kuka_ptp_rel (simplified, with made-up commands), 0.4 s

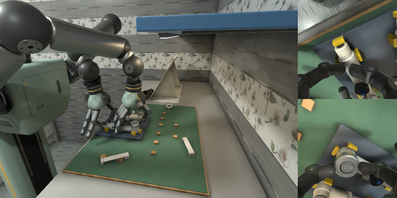R joints 127 5 -113 91 -71 38 -42, 505 9 61, -3 -1 -100, -81 -58 3, 32, tips 0 -26 129, 23 79 145, 0 23 130, -23 79 145. L joints 134 11 -103 127 -67 23 86, 383 10 49, 18 3 -98, 48 87 12, 4, tips 0 11 129, 23 -102 130, 0 -10 130, -23 -101 130. Torso joints 552. Base. Camera 684 -533 397, -20 91 -37, 98 20 -2

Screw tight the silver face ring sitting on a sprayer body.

R: PTP_REL {A1 3.55, A2 -1.08, A3 -4.59, A4 1.90, A5 6.26, A6 1.86, A7 -24.58}
R: GRIP(35.5)
R: SET_thumb({thumb_x 0.0, thumb_y -5.7, thumb_z 1.4})
R: SET_index({index_x 0.0, index_y 1.8, index_z -0.6})
R: SET_middle({middle_x 0.0, middle_y 5.5, middle_z 2.0})
R: SET_ring({ring_x 0.0, ring_y 1.2, ring_z -0.6})
L: PTP_REL {A1 -0.11, A2 -0.03, A3 -0.08, A4 0.02, A5 0.04, A6 -0.15, A7 0.02}
L: GRIP(8.8)
L: SET_middle({middle_x 0.0, middle_y 0.3, middle_z 1.4})
SET_torso({t1 0.9})
